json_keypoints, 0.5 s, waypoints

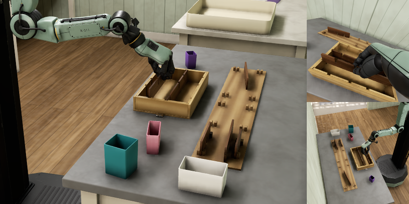R 539 97 78, 8 32 -95, 99 -14 3, 1, tips 19 45 149, 31 64 151, 8 65 150, -14 51 67. Base. Camera 843 -1554 748, -18 89 -42, 98 21 2
{"arm": {"points": [530.0, 58.7, 191.8, 529.0, 98.1, 78.0, 549.4, 95.3, 78.7], "thumb": [19.5, 45.1, 148.9], "index": [30.9, 64.4, 150.6], "middle": [7.9, 65.3, 149.7], "ring": [-13.9, 51.3, 67.0]}, "base": [0.0, 0.0, 0.000]}

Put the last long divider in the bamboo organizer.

{"arm": {"points": [530.4, 61.8, 188.9, 529.3, 98.1, 74.0, 549.1, 95.3, 74.7], "thumb": [21.6, 62.9, 142.5], "index": [28.8, 55.3, 147.3], "middle": [7.3, 56.9, 145.4], "ring": [-13.8, 51.3, 67.0]}, "base": [-0.2, 0.0, 0.000]}
